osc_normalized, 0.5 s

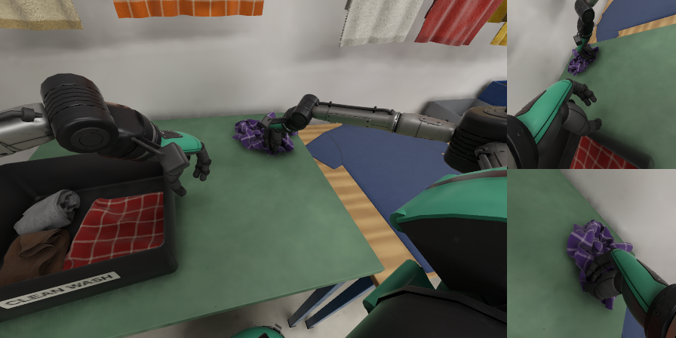R 550 -410 875, -1 0 -100, 99 -11 -1, 7, tips 15 33 125, 24 58 125, 6 53 125, -10 40 66, -22 39 60. L 409 -94 1005, 1 0 -100, -49 87 0, 36, tips 15 -22 124, 24 -72 126, 6 -72 125, -10 -40 66, -21 -39 59. Base. Head -31 39. Camera 120 -44 1314, 59 -41 -70, -52 -85 6

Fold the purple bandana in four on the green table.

[-0.001, -0.001, -0.001, 0.000, 0.000, 0.000, 1.00, 0.003, 0.014, -0.004, -0.002, -0.043, 0.000, 0.000, -0.028, 0.001, 0.000, 0.000, 0.000, 0.000, 0.000, 0.000, 0.000, 0.000, 0.000, 0.000, 0.000, 0.000, 0.26, 0.000, 0.000, 0.000, 0.000, 0.000, 0.000, 0.000, 0.000, 0.000, 0.000, 0.000, 0.000, 0.000, 0.000, 0.000, 0.000, 0.000, 0.000, 0.000, 0.000]
